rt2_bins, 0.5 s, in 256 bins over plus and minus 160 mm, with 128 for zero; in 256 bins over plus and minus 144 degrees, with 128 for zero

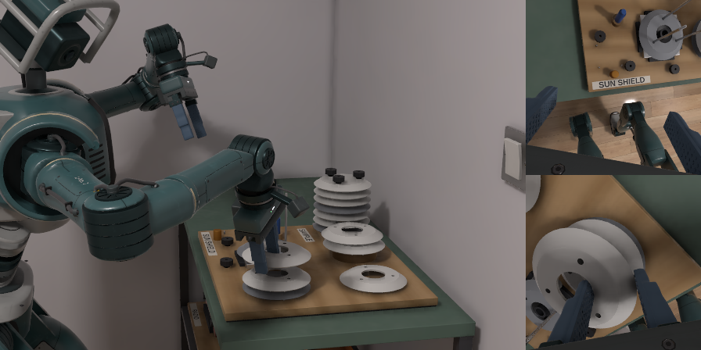R 405 -279 93, 20 25 -95, -59 -74 -32, 43. L 344 110 240, 28 -29 -92, -38 -91 17, 110. Base. Camera 77 -1545 582, 24 94 -25, 97 -24 0

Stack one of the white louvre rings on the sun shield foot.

0 128 128 138 128 128 128 191 128 128 128 128 128 128 0 128 128 128
